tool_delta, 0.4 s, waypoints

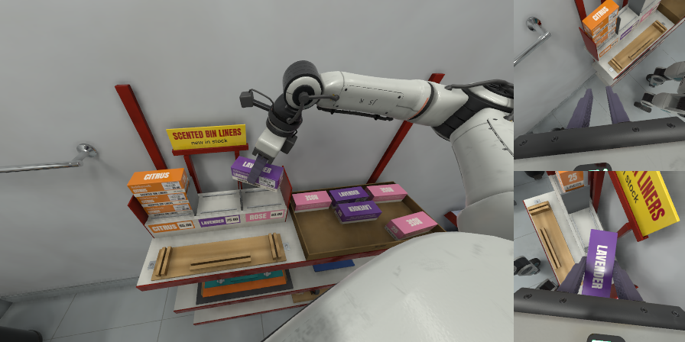R -1 325 368, -30 93 20, 39 -7 92, 53. L -449 211 98, 18 91 38, 90 0 -44, 30. Base. Head -30 41. Camera 565, 0 66 75, 100 0 0

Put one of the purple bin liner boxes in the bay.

R583462531519506445495 L500500500500500500500 B500500500 E501500
